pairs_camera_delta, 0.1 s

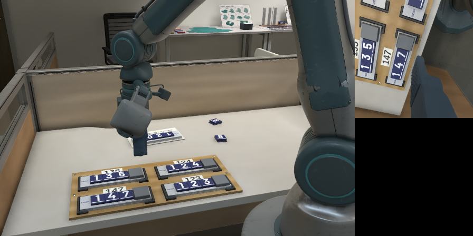R -91 77 789, 1 93 38, 25 36 -90, 90. Base. Camera 532, 0 -93 -38

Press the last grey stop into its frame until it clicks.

done
